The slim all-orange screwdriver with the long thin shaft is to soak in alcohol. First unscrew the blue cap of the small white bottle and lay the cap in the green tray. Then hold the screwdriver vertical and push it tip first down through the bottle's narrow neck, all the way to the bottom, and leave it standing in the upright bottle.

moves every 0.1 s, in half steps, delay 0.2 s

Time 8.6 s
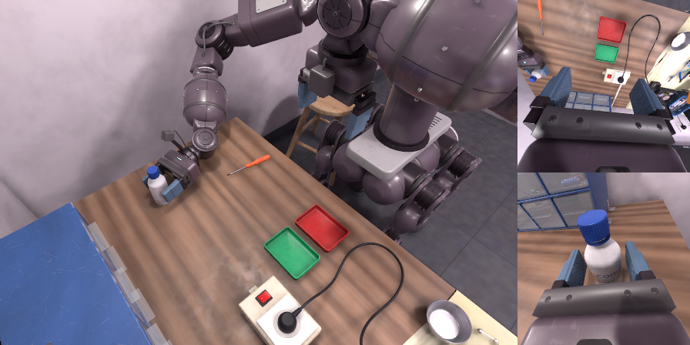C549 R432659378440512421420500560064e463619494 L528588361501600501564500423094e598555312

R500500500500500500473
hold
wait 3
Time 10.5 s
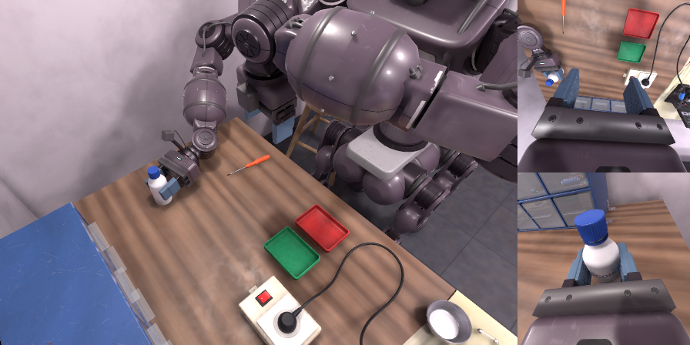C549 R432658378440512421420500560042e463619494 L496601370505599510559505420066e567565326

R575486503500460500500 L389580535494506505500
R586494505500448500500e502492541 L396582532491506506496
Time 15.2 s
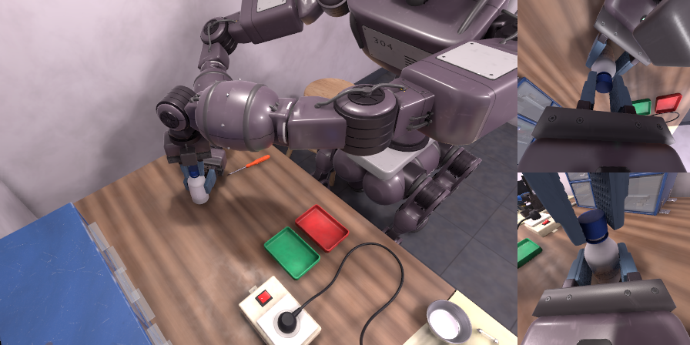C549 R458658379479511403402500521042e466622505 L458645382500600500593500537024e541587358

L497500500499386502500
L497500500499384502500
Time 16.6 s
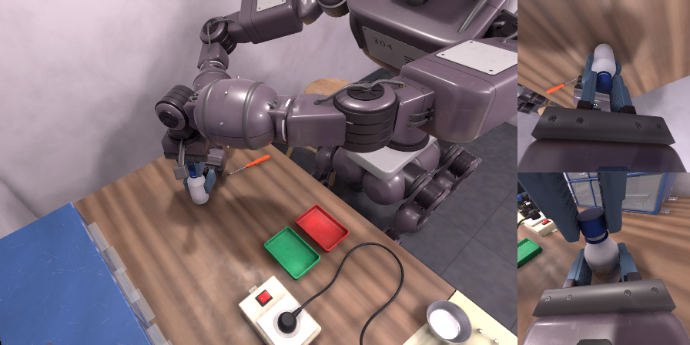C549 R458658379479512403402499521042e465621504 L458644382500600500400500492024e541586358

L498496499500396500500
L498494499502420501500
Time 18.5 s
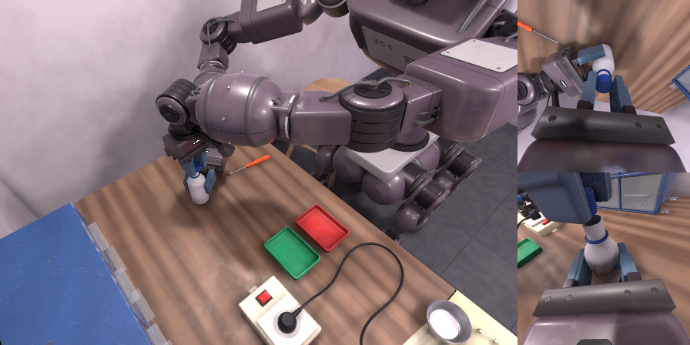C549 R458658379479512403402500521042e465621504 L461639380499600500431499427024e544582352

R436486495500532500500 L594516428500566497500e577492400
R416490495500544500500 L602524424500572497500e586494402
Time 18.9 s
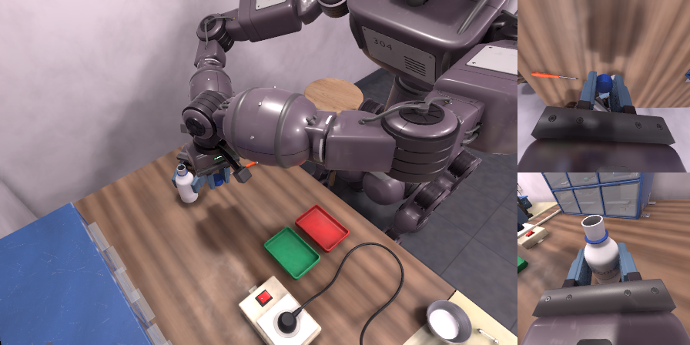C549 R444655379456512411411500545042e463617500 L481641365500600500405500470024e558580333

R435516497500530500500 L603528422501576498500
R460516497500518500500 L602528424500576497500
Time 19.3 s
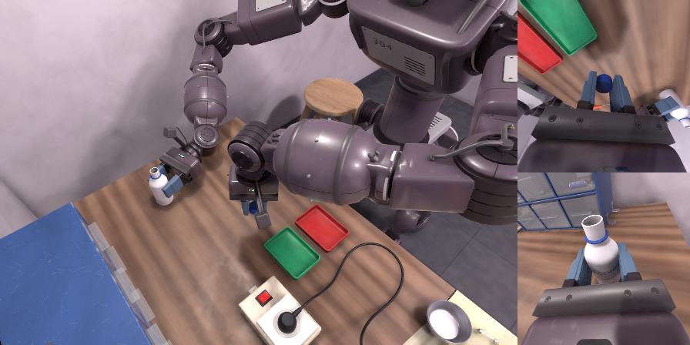C549 R433657378441512420420500560042e463619494 L500645351500600500401500516024e578580317

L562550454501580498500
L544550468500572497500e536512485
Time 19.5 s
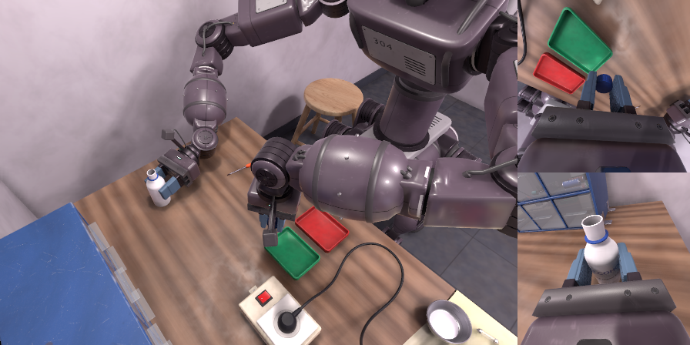C549 R432658378440512421420500560042e463619494 L508650344499600500410499543024e587582313

L524542481498554499500
L512524487500534500500
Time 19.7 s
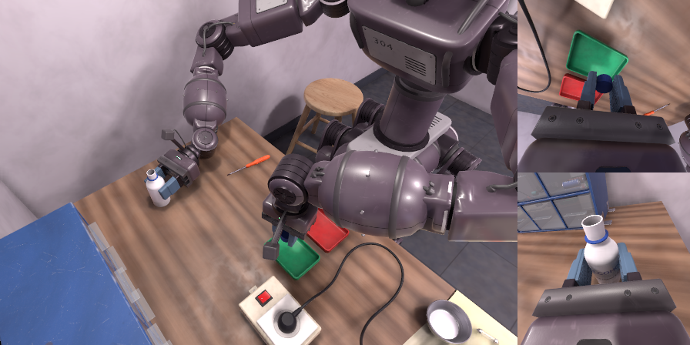C549 R432659378440512421420500561051e463620494 L513655341500600500424500565024e591583311

R500498500500500500500 L505512496500518500500
L503506500
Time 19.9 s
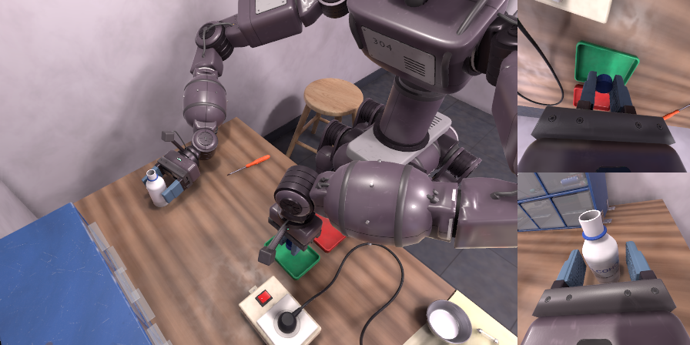C549 R432659378440512421420500560070e463620494 L515658339500600500434500575024e593584310

hold
L500502500
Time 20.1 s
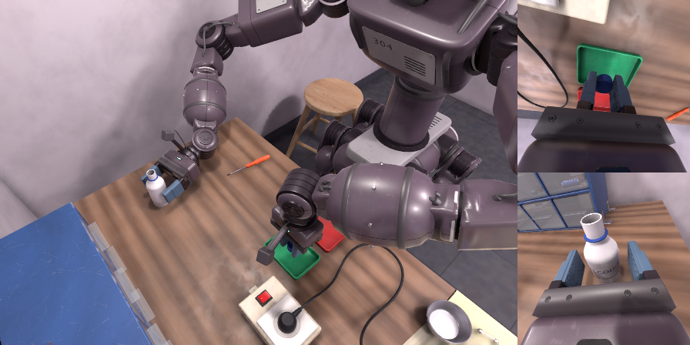C549 R432659378440512421420500560070e463620494 L515658339500600500436500577024e593584310

hold
hold
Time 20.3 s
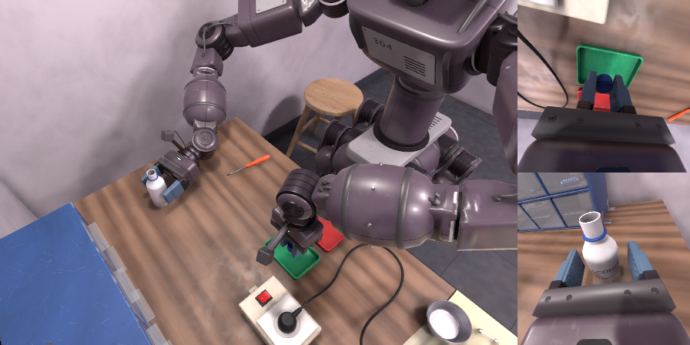C549 R432659378440512421420500560070e463620494 L515658339500600500436500577024e593584310

hold
R507498508 L500510500
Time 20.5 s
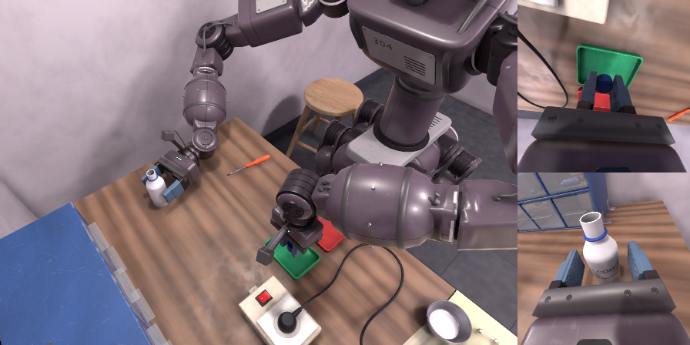C549 R432659378440512421420500560070e464620494 L515658339500600500436500577024e593584310

R516494519 L500522500
R530490530500498500500 L500534500
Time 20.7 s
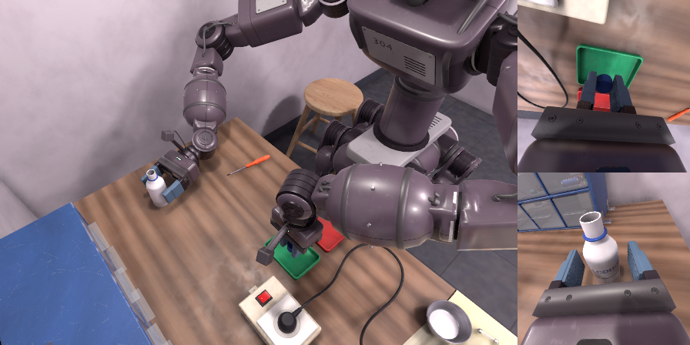C549 R432659378440512421420500560070e463620494 L515659339500600500436500577024e593585310

R545484534502492501500e496480539 L500540500
R568478519502478504500e495474536 L500538500
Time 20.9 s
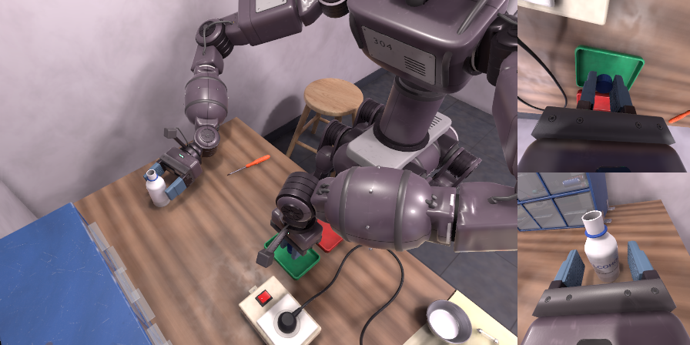C549 R435657381440512421420500560070e463619497 L515662339500600500436500577024e592586311

R590470497503464510497e495474526 L500530500
R612470471505446514500e496480509 L501518498
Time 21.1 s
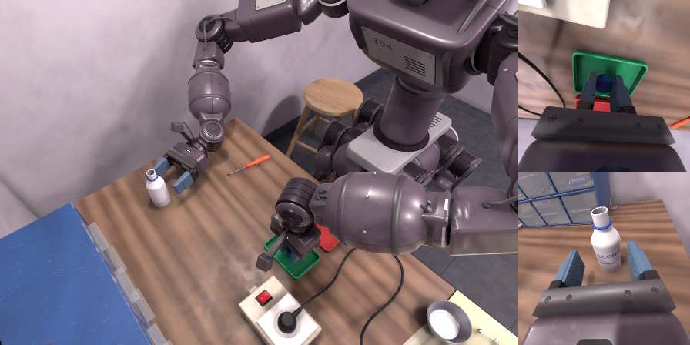C549 R441655384445512417417498555070e463616501 L515666339500600500436500577024e592589311

R625472456507434518500e494484495 L500512500500502500514
R638474456509426522500
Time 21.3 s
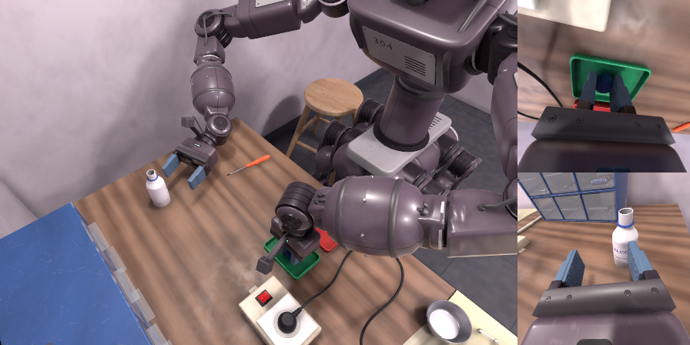C549 R452652382460511409409494540067e462614503 L515668339500600500436500577024e592590311

R644478468511424526496 L500502500500500500500
R648482486513422530500
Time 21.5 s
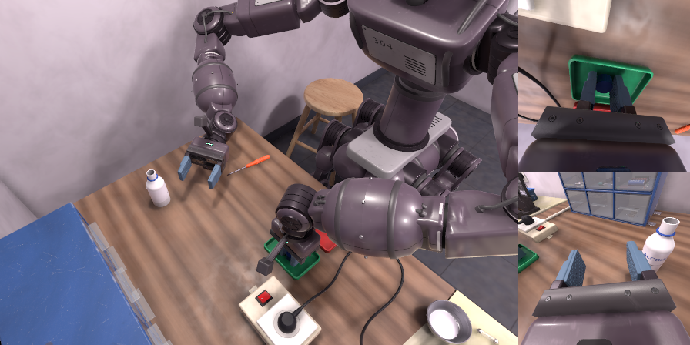C549 R469649376489512401402484509063e462612502 L515669339500600500436500577024e591590311

R650490500515420534500
R643502519518418539500
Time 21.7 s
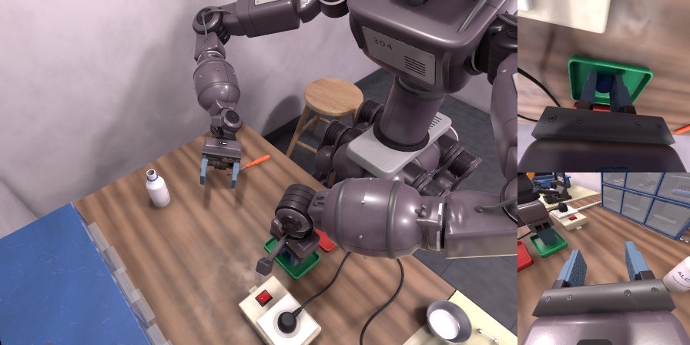C549 R480647375508515401403476489063e461612501 L515669339500600500436500577024e591590311

R632510534519420544496 L500498500
R614516551521424548500 L500490500
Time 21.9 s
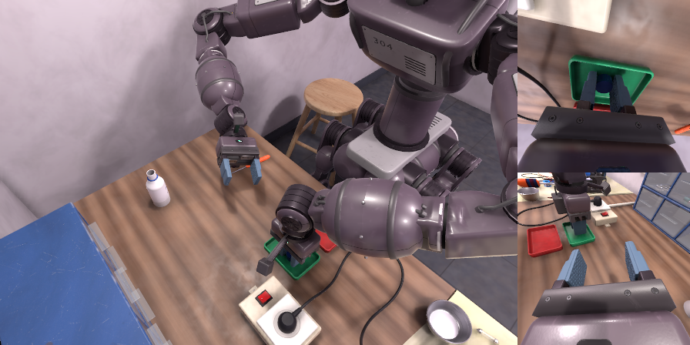C549 R495647376532524408414466461063e462615501 L515669339500600500436500577031e591590311

R599522559522426551500e485462474 L500476500500500500504
R573530569524430555500e482448471 L502454497
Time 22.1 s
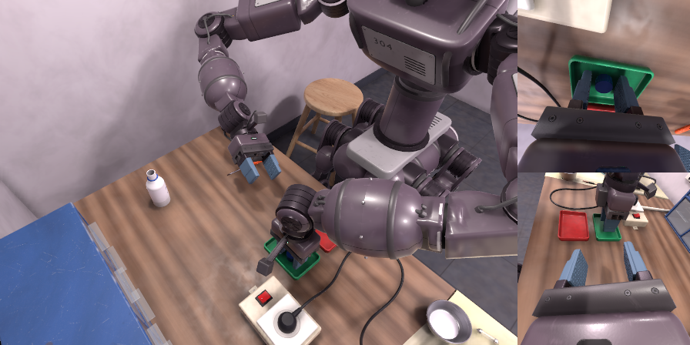C549 R507648381550536421434457438059e462615499 L515668339500600500436500577038e592590311

R549534574524432558496e482444467 L506432495500500500511
R524534578528438563500 L511408488
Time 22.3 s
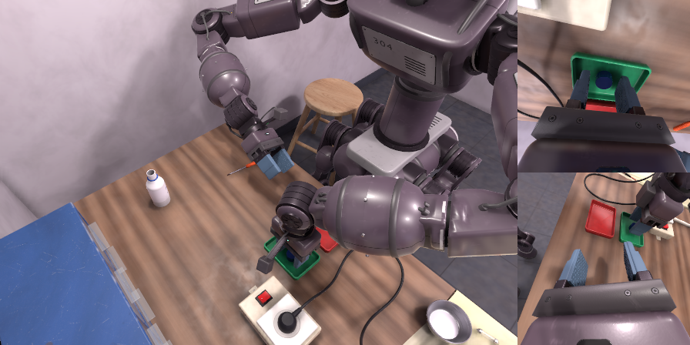C549 R515651388559552438460452422059e460610496 L515664339500600500436500577042e592587311

R503530580530440567497 L517396480500500500512
R477524580531446573500 L530398467
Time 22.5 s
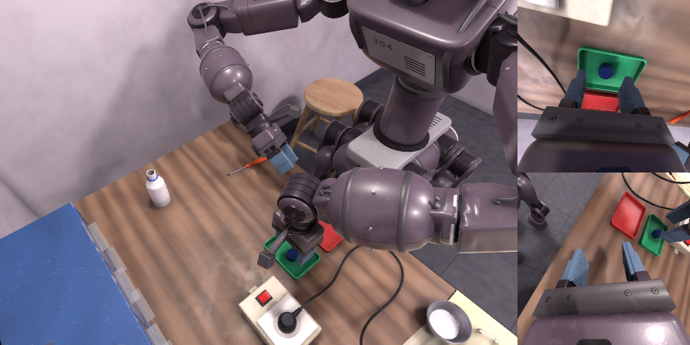C549 R518654396558569456489454412055e458604494 L516655338500600500436500577053e595583309

R458516576531450576500 L540410453501500498514e560446487
R445504567531460573500 L556426435
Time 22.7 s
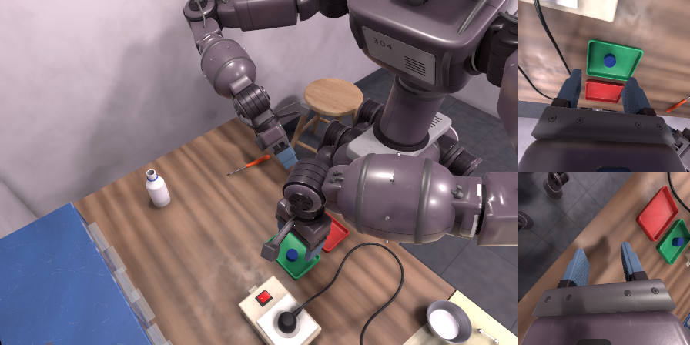C549 R517657404545585474517464408052e457598491 L519644335500600500436500577065e600577308

R442494554527468565500 L565438423500500500511
R454492538520480547500 L567454423
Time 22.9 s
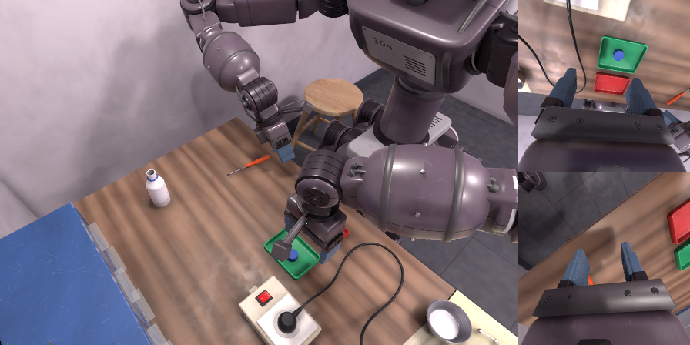C549 R512658411525596489538480410052e457592488 L524636329500600500436500577079e607572307

R469492522512488531497 L560462430500500500504
R482496511505494516500 L544472448
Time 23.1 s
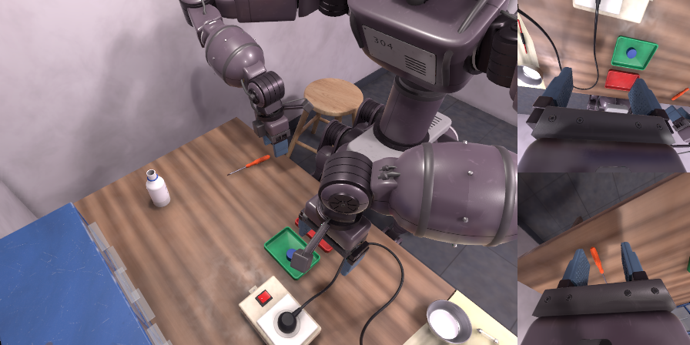C549 R507657416508600497548494412052e456588486 L531631320500600500436500577090e616569306

R492498504504498508500 L528482466
R496500502 L512492484
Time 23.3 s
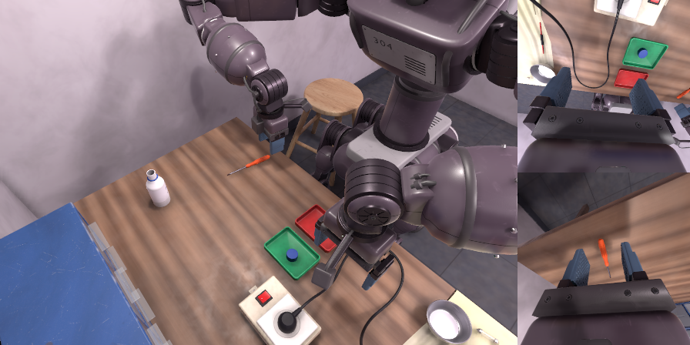C549 R505656417501600499550499414049e456587486 L536628314500600500436500577094e622568305

hold
L500500500
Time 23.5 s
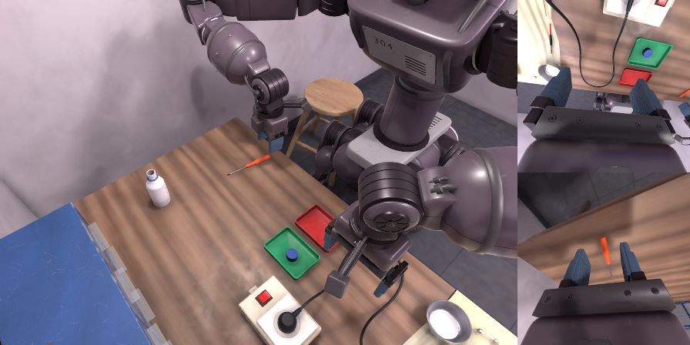C549 R504656417500600500550500413049e456587485 L538627312500600500436500577094e624568305

hold
hold
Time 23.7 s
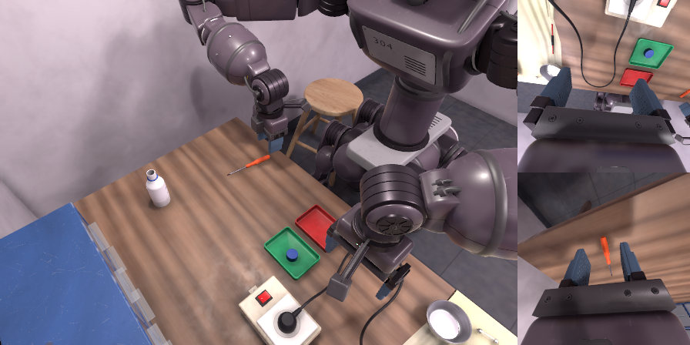C549 R504656417500600500550500413049e456587485 L538627312500600500436500577094e624568305

L500502500
R500502500500500500497
R500512500
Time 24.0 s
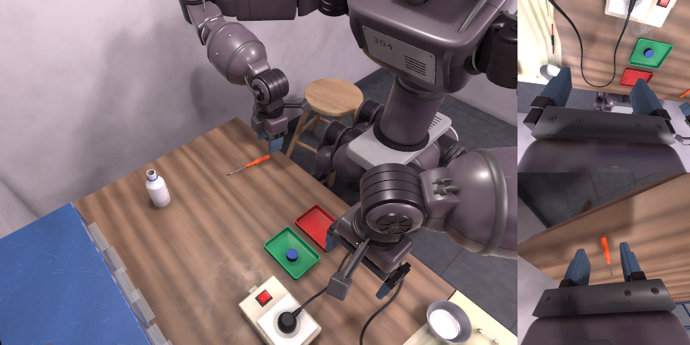C549 R504656417500600500550500413049e456587485 L538627312500600500436500577094e624568305

R500524500500498500500
R497542500e501520496 L500500500
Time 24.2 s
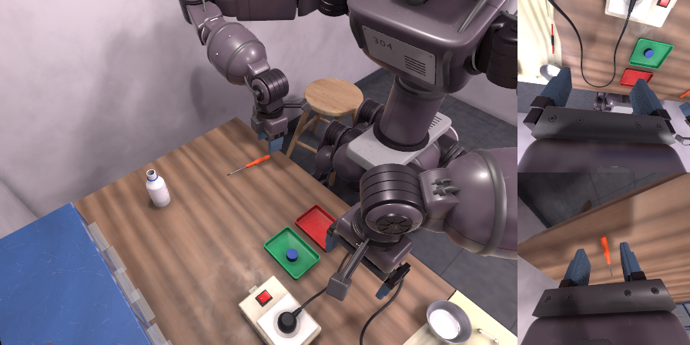C549 R504656417500600500550500413049e456588485 L538627312500600500436500577094e624568305

R497554500500498500487e502524494
R497552500e502526494
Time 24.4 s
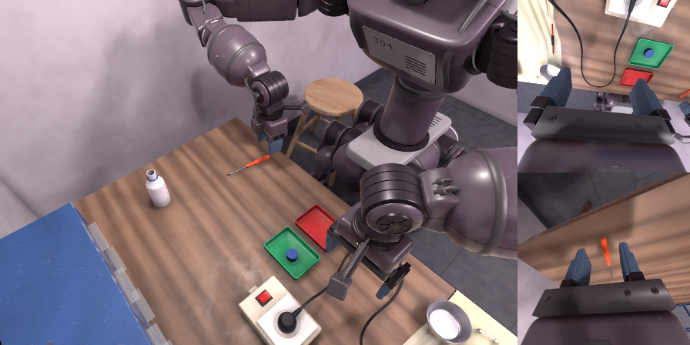C549 R504659417500600500551500414046e457590485 L538627312500600500436500577094e624568305

R500542500
R500528500
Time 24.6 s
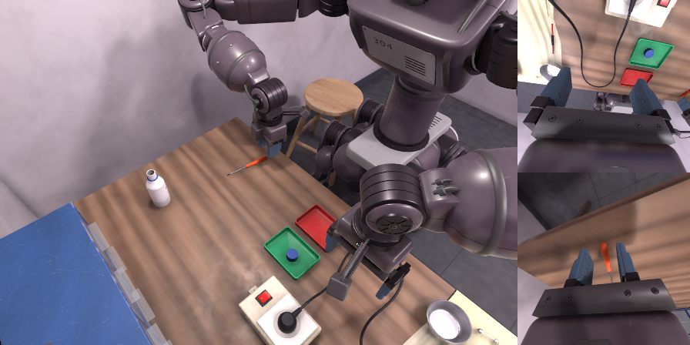C549 R504665417500600501551501414033e457592484 L538627312500600500436500577094e624568305

R500516500
R500506500
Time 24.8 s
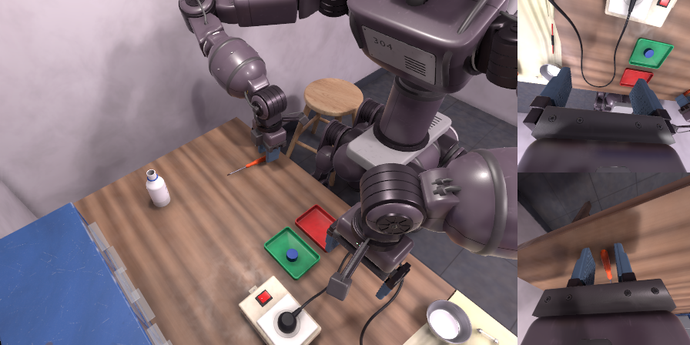C549 R504669417500600501551500414033e457595484 L538627312500600500436500577094e624568305

hold
hold
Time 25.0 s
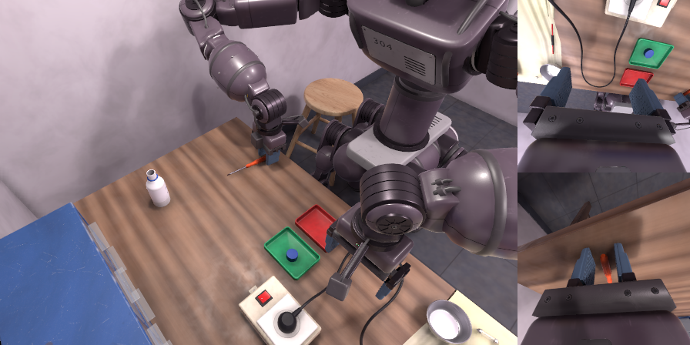C549 R504670417500600501551500414033e457595484 L538627312500600500436500577094e624568305

hold
R500500500500500500467
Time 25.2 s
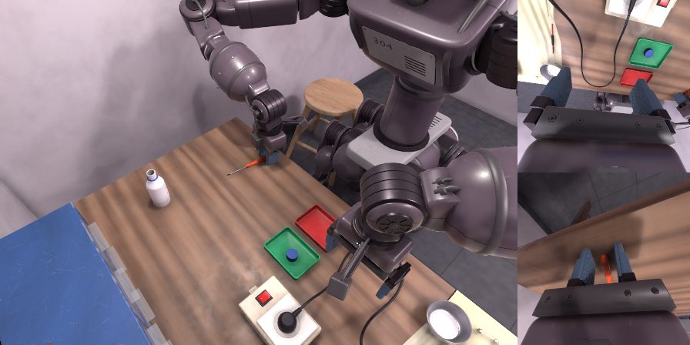C549 R504670417500600501551500414033e457595484 L538627312500600500436500577094e624568305

hold
hold
hold
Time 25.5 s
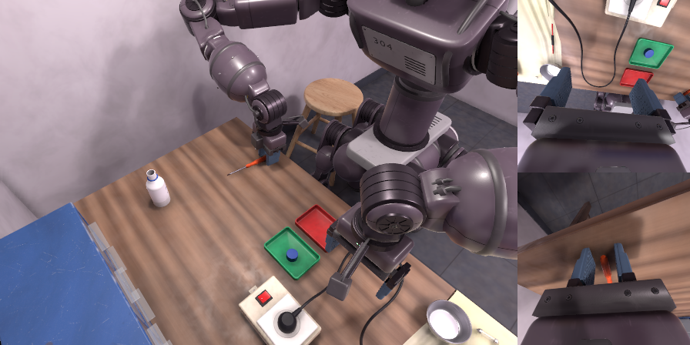C549 R504670417500600501551500414033e457595484 L538627312500600500436500577094e624568305

hold
hold
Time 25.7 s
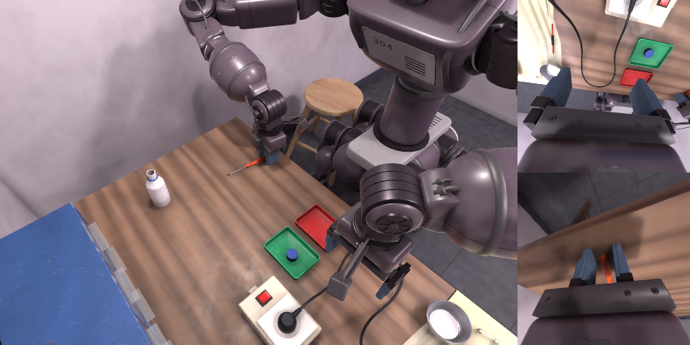C549 R504671417500600501551500414014e457595484 L538627312500600500436500577094e624568305

R500498500
R500490500
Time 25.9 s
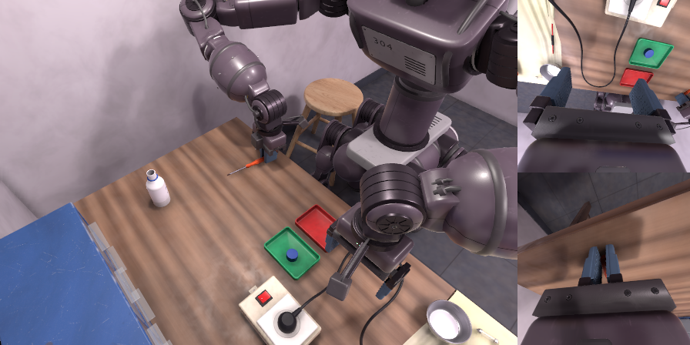C549 R504671417500600501551500414010e457595484 L538627312500600500436500577094e624568305

R497480498497498500500
R489466494494488505500
